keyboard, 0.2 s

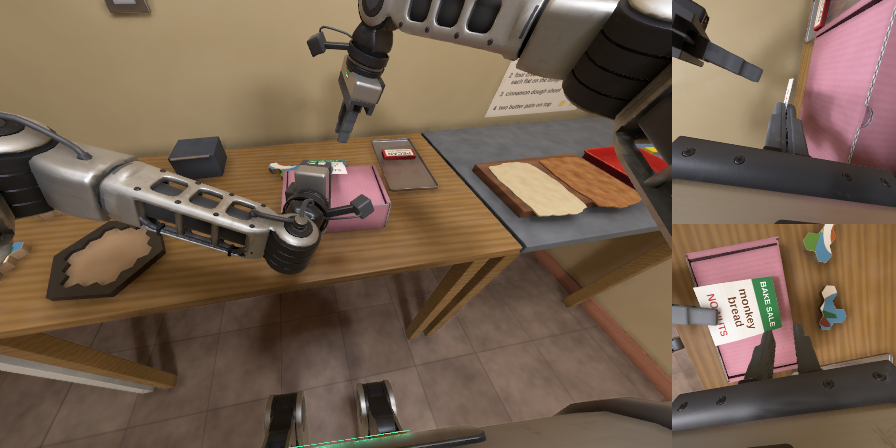R 13 225 466, -28 96 9, -14 -14 98, 23. L -18 264 374, 18 17 97, -3 99 -17, 0. Base. Head -6 48. Camera 1209, 0 74 67, 100 0 0

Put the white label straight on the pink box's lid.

L> d10 f12 s2
